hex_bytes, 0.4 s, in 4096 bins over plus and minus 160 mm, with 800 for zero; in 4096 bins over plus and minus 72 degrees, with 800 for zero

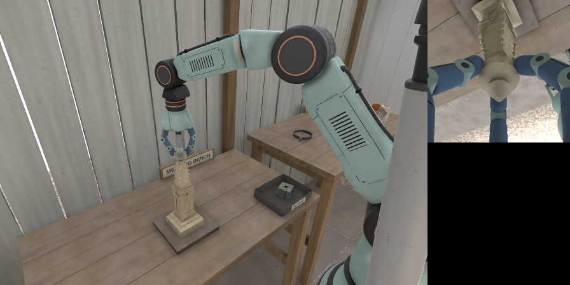R -108 402 697, 1 100 -1, 94 -1 -35, 34, tips 0 -24 146, 21 13 146, -23 13 146. Base. Camera 720, 0 46 89, 100 0 0

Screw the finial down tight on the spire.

8007FF805803802733B2F8006FF84F90189886D6FB8BC873800800800
